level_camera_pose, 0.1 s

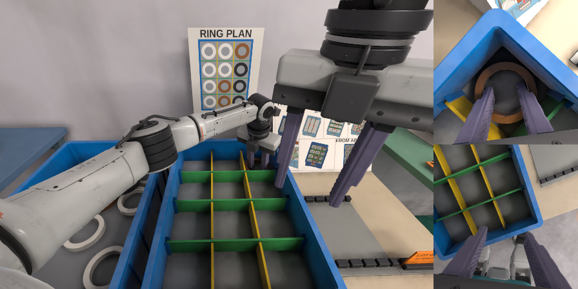R 126 203 186, 0 100 0, 89 0 -47, 61. L 147 474 524, 13 98 17, 79 0 -61, 38. Base. Camera 1291, 0 58 81, 100 0 0
R532551297500600500589500453061 L537619381513598517579500439038 B500500500

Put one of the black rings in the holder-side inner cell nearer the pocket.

R532551297500600500589500453031 L537619381513598517579500439030
